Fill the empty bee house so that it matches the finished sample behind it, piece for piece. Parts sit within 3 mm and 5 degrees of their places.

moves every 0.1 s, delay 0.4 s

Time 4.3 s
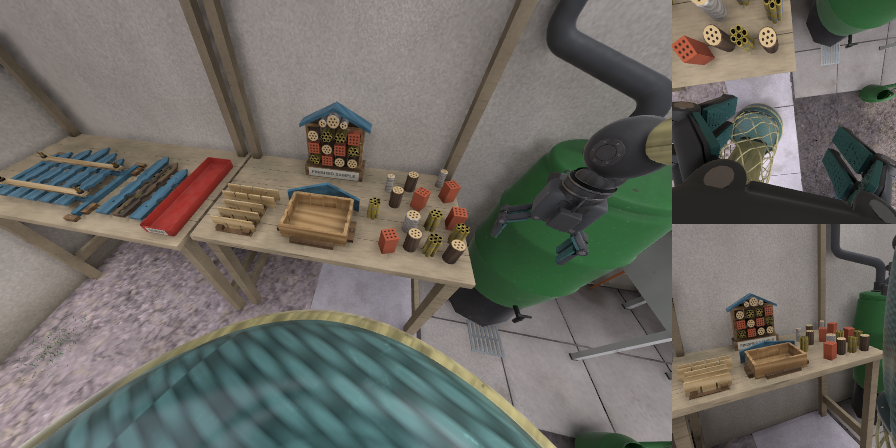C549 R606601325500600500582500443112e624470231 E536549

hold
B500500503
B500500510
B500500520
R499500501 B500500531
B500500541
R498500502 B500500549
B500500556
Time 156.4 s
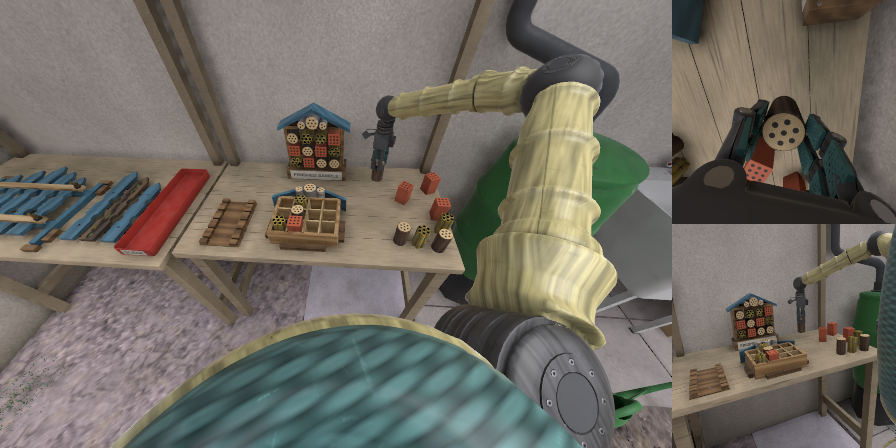C549 R542643462501600500542499591050e606538372 E474549

R450489479499494500500e478490506
R451489479500495500500e477490506
R451489479500494500500e475490506
R451490479500494500500e474491506
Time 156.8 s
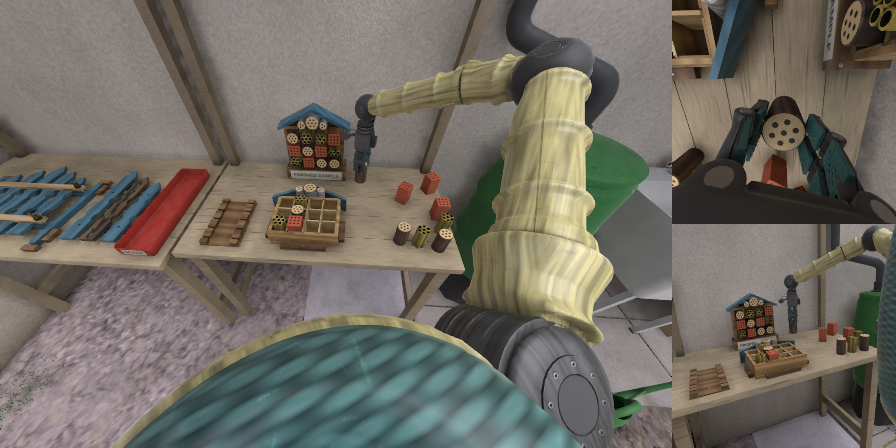C549 R524640455501600500535499594050e599534374 E474549

R451490479500495501500
R451490480500495501500
R452489479500494500500
R452490479500494500500e469493505
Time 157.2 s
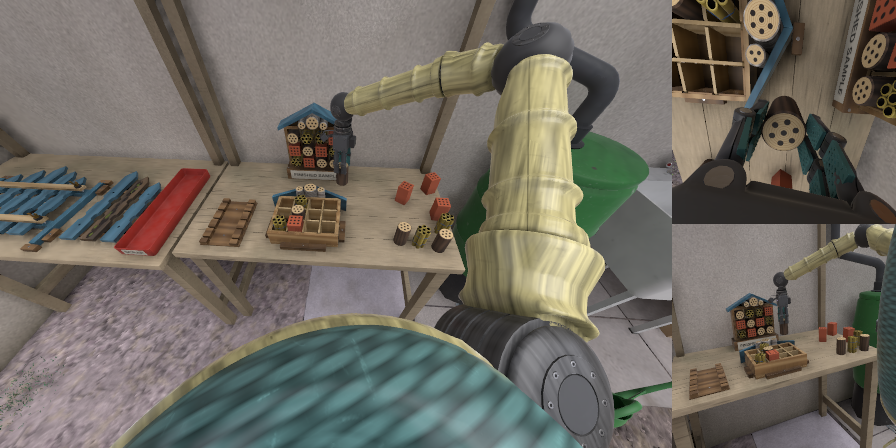C549 R503635446501600500527500596050e589529376 E474549

R451490479500494500500e471495504
R452491480499495500500e468495504
R451492480499495501500e465495503
R451495479500494501500e465497503
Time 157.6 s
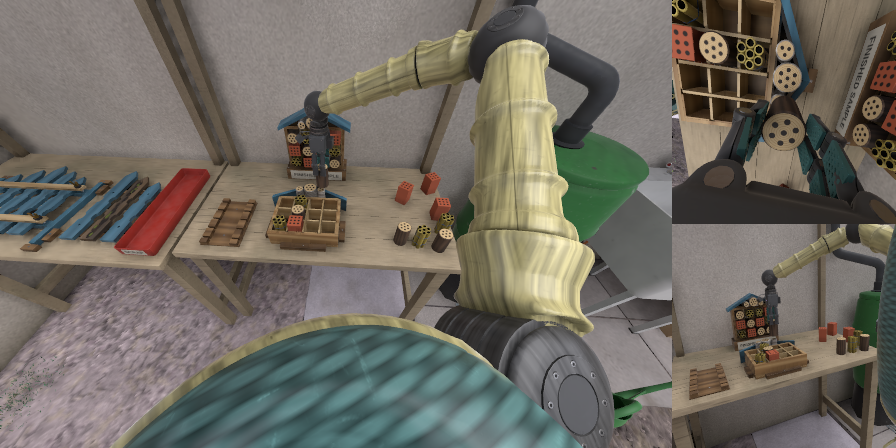C549 R482631437501600500519499598050e576524378 E474549

R453502480500494500500e465500503
R458510482500496500500e465504504
R474522489e476510505
R491529496e489513505
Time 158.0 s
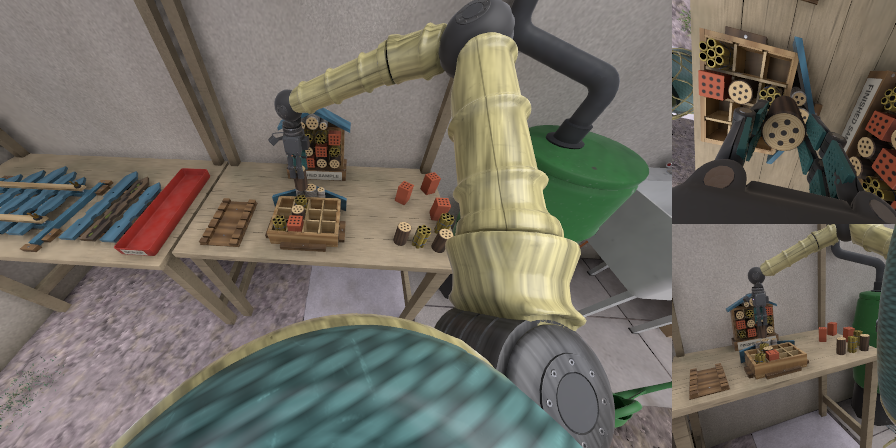C549 R459628427501600500509500600050e558522380 E474549

R501525500500500501500e497513505
R502516500
R500507500
hold
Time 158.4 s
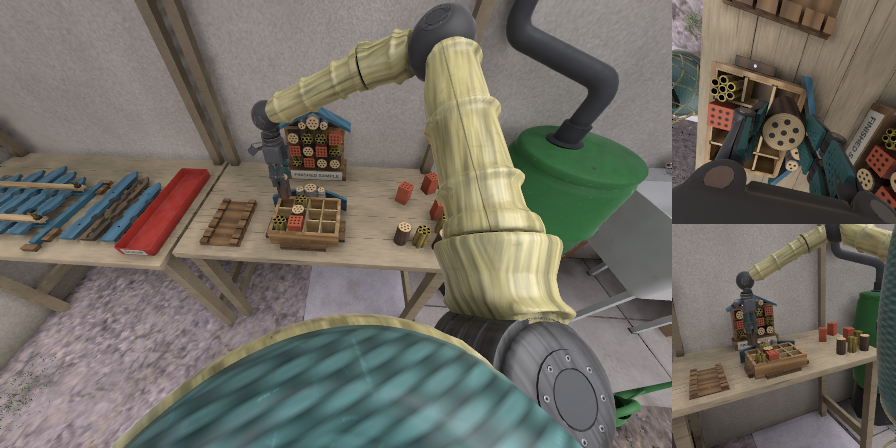C549 R448636422501600500506500600050e547526382 E474549

hold
hold
hold
hold
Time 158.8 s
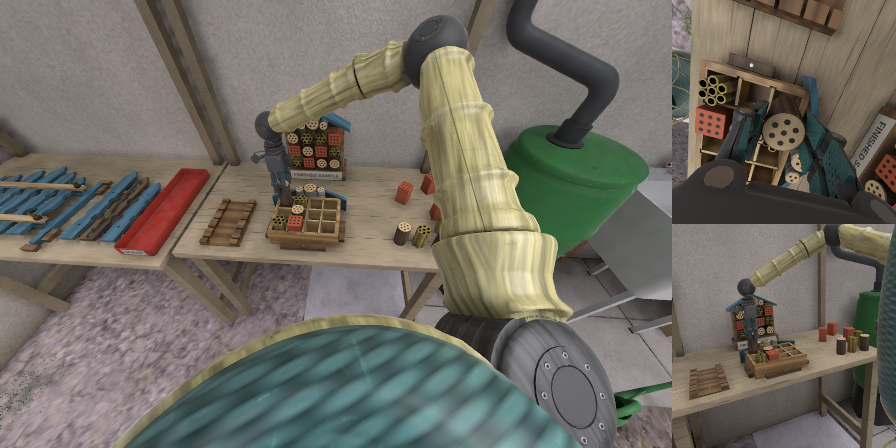C549 R448641422501600500506500600050e547528383 E474549

hold
hold
hold
R501500500
hold
